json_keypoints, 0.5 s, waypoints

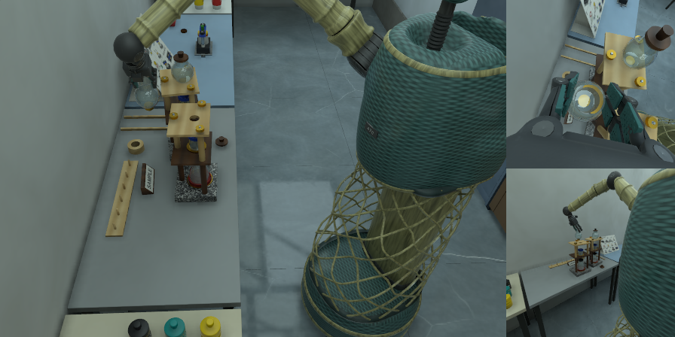R 777 -519 1169, -21 -53 -82, -93 38 -1, 51. Base. Camera 993 786 1972, -32 -65 -69, -91 42 2
{"arm": {"points": [802.5, -455.6, 1267.3, 810.0, -532.7, 1168.9, 744.0, -505.6, 1168.5]}, "base": [0.0, 0.0, 0.000]}

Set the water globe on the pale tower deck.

{"arm": {"points": [720.2, -356.2, 1342.8, 720.1, -430.4, 1244.4, 667.6, -408.6, 1244.4]}}
